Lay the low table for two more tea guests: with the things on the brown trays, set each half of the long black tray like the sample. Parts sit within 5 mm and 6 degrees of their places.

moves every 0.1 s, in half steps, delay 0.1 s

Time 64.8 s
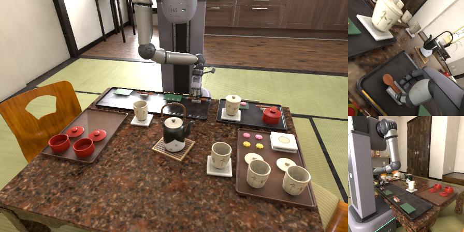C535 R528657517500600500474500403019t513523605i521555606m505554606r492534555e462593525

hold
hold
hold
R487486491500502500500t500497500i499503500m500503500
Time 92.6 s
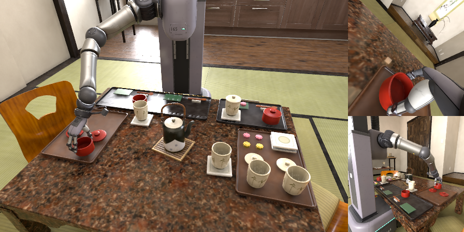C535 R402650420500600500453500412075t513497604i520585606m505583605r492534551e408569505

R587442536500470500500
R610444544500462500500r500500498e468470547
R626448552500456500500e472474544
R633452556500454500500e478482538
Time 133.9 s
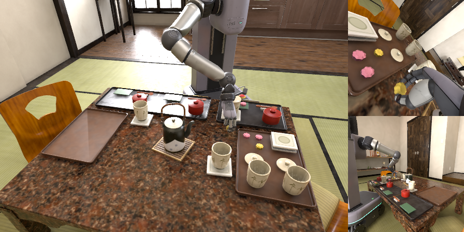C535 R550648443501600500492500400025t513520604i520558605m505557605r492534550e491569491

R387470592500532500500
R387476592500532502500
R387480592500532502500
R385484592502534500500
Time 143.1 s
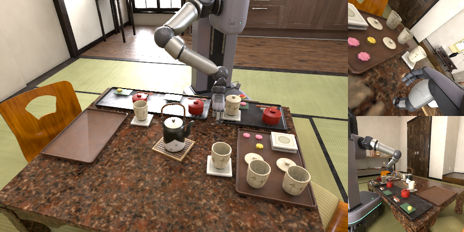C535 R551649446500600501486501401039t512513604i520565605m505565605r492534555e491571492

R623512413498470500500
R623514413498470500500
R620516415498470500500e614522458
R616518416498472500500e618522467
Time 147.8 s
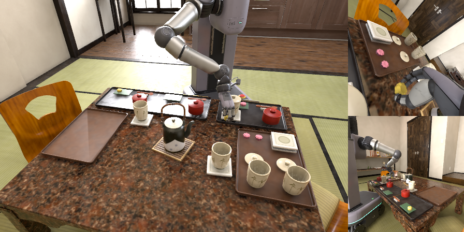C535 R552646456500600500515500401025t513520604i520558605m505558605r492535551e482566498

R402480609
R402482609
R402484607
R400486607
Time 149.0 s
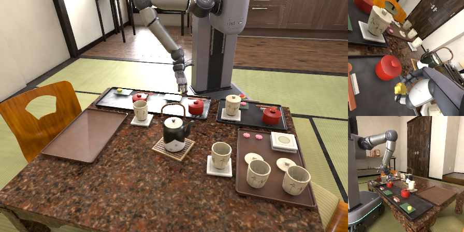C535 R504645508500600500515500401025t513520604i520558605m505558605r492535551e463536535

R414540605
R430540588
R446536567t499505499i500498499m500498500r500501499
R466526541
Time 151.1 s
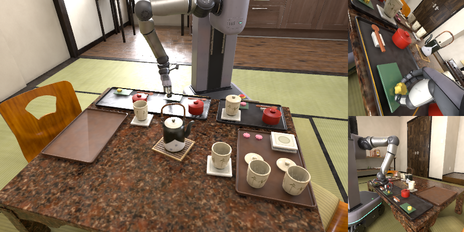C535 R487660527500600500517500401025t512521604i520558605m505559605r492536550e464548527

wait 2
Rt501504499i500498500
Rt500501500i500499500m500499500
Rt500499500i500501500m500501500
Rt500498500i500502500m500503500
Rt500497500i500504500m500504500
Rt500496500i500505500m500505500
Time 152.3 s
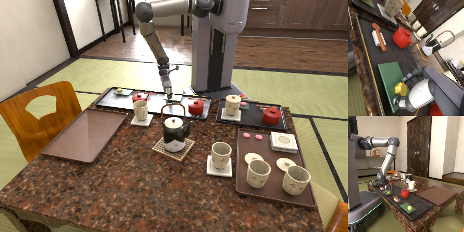C535 R487661527500600500517500401041t512512604i520564605m505566605r492534554e464549527

R500496500t500499500
R500478500t500502500
R504456496
R518442480m500499500e494432546
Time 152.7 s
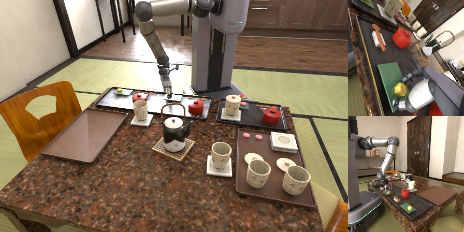C535 R487657527500600500517500401041t512513604i520565605m505567605r492534555e463545530

R536440457e498438542
R559446431
R574450412m500499500
R588454400
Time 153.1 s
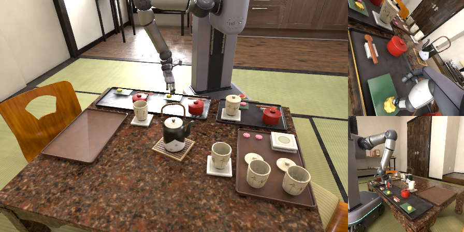C535 R495649518500600500517500401040t512513604i520565605m505566605r492534555e463536535

R592458396
R598464395
R600470395
R602476397
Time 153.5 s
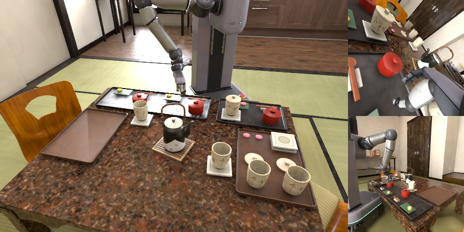C535 R510644502500600500517500401040t512513604i520565605m505565605r492534555e463538533

R604484399500500500500
R607492401
R609498402
R611504404
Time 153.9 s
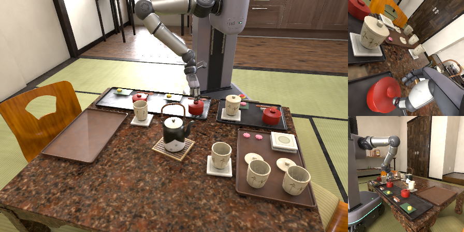C535 R526642486500600500517500401040t512513604i520565605m505565605r492534555e466549521

R611508406500502500500
R613510406e565576402
R613512406
R613514408500502500500
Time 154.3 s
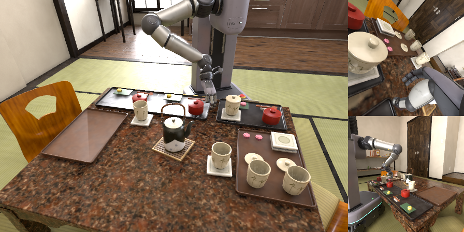C535 R544644470500600500516500401040t512513604i520565605m505565605r492534555e475562505

R613516408
R615518410
R617522412500502500500e605548429
R616524414e612546438
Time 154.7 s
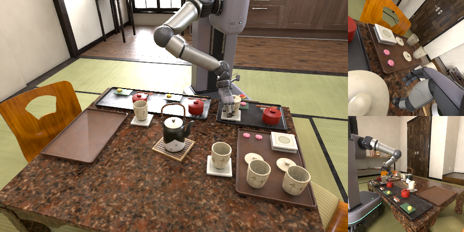C535 R562647456500600501515501401040t512513604i520565605m505565605r492534555e491570492

R616526416e615542446
R614528418e619536455
R610530422498502500500e620532465
R592530434
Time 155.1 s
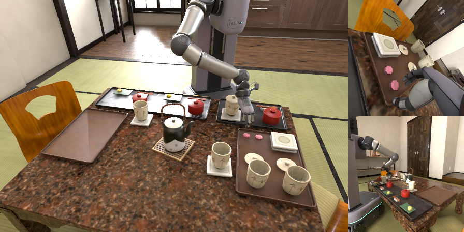C535 R580652443500600501515501401040t512513604i520565605m505565605r492534555e510576484

R571528450
R545522468
R524514482
R511508493
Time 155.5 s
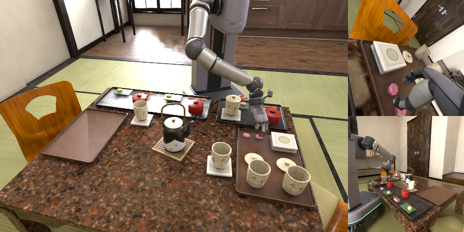C535 R590656436500600500514500401040t512513604i520565605m505565605r492534555e521579482

hold
hold
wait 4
R500498502
hold
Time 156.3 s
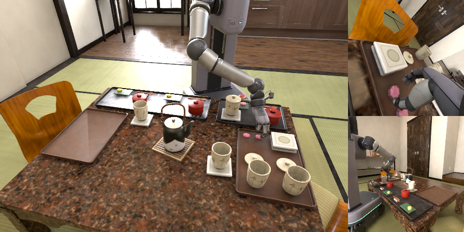C535 R590656436500600500514500401040t512513604i520565605m505565605r492534555e522579482

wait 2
R500512502t500499500i500501500m500501500
R500524502
R502532504
R502532502
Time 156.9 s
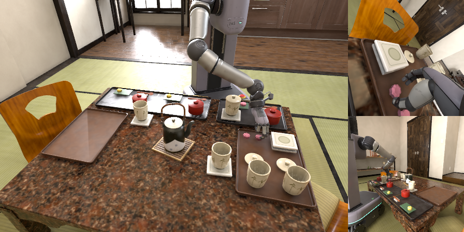C535 R590659436500600500514500401041t512513604i520566605m505566605r492534555e523580483

R502526502
R500518500
hold
hold
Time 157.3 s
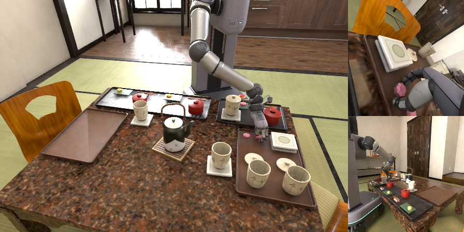C535 R590663436500600500514500401041t512513604i520566605m505566605r492534555e525582483

hold
hold
Rt500504500i500496500m500496500
Rt500508500i500492500m500492500
Rt501505500i500498500m500498500
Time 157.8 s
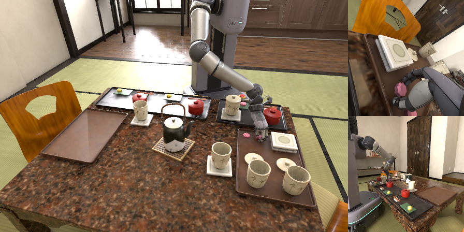C535 R590663436500600500514500401034t512516604i520562605m505562605r492534555e525582483

Rt500502500i500498500m500498500
Rt500503500i500496500m500495500
Rt500504500i500496500m500495500
Rt500504500i500496500m500496500
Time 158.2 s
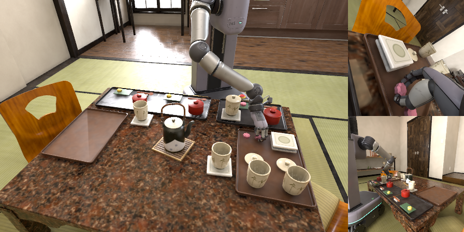C535 R590663436500600500514500401027t513519605i520558605m505558605r492534555e525582483

Rt500502500i501500500m500500499
R500496502t500505499i500499500m500498499r500500498
R498480504
R489458509t501506499i499497500m500496500r500500497e468486497
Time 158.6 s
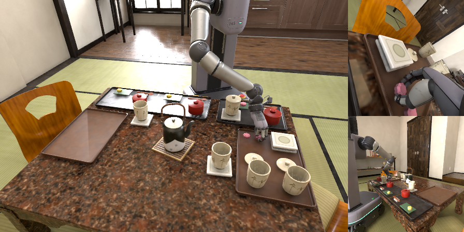C535 R590662436500600500514500401026t513520604i520559605m505558605r492534553e524582483

R466440525e436476498
R438432542i500496499m500496499r500500498e407468506
R414434560t500506499r500501498e386462516
R401440573i500497499e379460529
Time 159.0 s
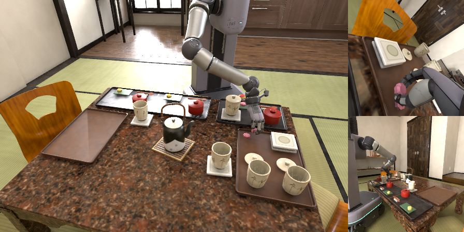C535 R582653442500600500514500401025t513520605i520557605m505557605r492534551e512577484

R392450582e378460541
R388458586e381458551
R385466588e386456562
R385474588e391454570
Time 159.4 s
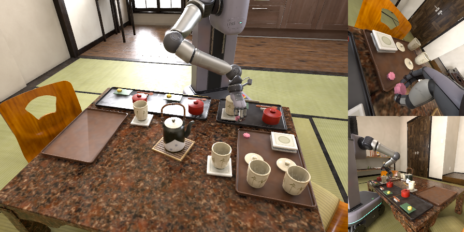C535 R564646455500600500514500401025t513520605i520558605m505557605r492535550e492571491

R385480588e398452579
R387486590
R387488592
R387488592
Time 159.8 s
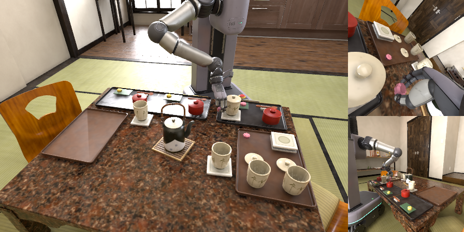C535 R546643468500600500514500401025t513520605i520558605m505557605r492535550e477563504

R387488592
R387490594
R391492596
R396496601
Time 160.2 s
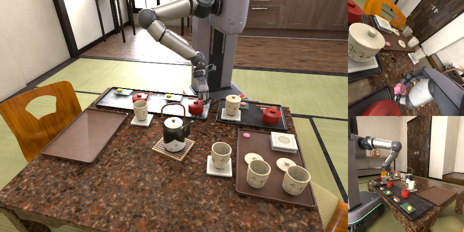C535 R527642483500600499514499401025t513520605i520558605m505557605r492535550e466551520

R404504608
R409512612e490438563
R417524617e494452542
R423532619
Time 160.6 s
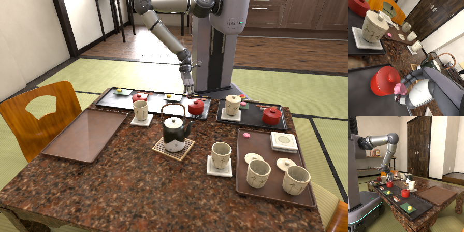C535 R512643500500600499514499401025t513520605i520558605m505557605r492535550e463540531

R433540620
R439544615
R453544598
R467540573
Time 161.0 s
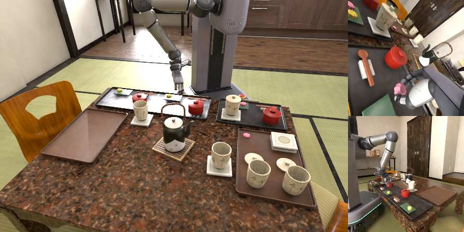C535 R501650518500600500514500401025t513520605i520558605m505557605r492535550e463541532

R480530546
R490520525
R495512512
hold
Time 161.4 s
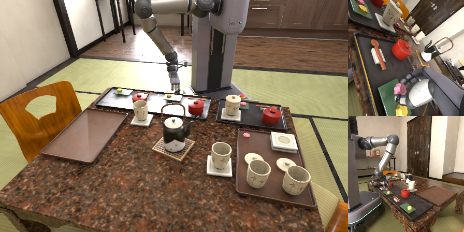C535 R498654524500600500514500401025t513520605i520558605m505557605r492535550e463545529

hold
hold
hold
R502514496
R502528496500498500500
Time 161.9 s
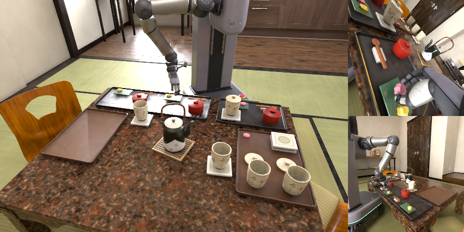C535 R498655525500600500514500401025t513520605i520558605m505557605r492535550e464546528

R502532496
R502528498
hold
hold
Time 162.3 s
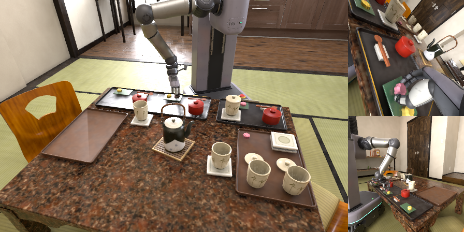C535 R499660524500600500515500401025t513520605i520558605m505557605r492535550e465551525

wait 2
Rt500505499m500498499
Rt500502500i500499500m500499500
Rt500499500i500501500m500501500
Rt500498500i500502500m500502500
Rt500497500i500504500m500504500
Rt500496500i500505500m500504500
Rt500495500i500505500m500505500r500499502
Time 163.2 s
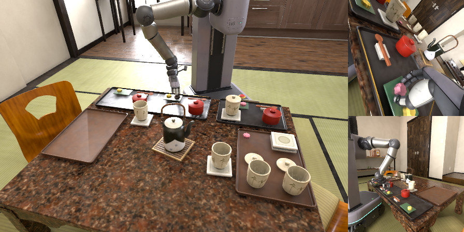C535 R499660524500600500515500401033t513517605i520562605m506561605r492535550e465552525

Rt500497500r500499504
hold
Rr500500503
R502496500
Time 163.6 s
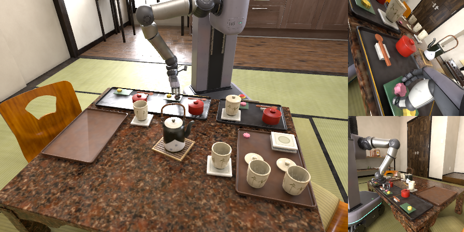C535 R499660524500600500515500401039t513514605i520565605m506565605r492534554e465552525

R500476500
R503454494r500500501
R512442475500504500500
R525442448500506500500
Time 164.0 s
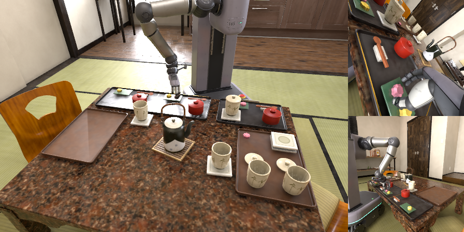C535 R499655523500600500514500401039t513513605i520565605m506565605r492534555e463546529

R540446417500510500500
R552450392500514500500
R561456379500516500500
R568460376500518500500
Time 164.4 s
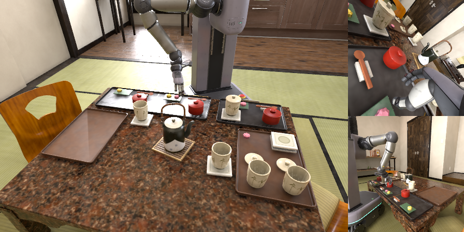C535 R506647508500600500507500400039t513513605i520565605m506565605r492534556e463540533

R576466376500520498500
R583470379500524500500
R593480386500528500500
R602486393500530500500
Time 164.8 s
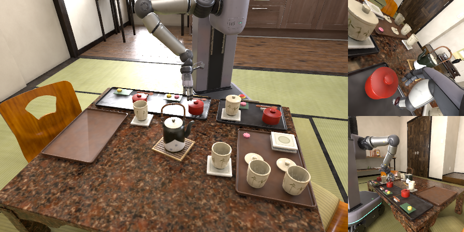C535 R519642488500600499495499400039t513513605i520565605m506565605r492534556e465548524

R608494399502532500500e561586379
R611500402502534500500e577586379
R613506404500534500500
R615512404500534500500
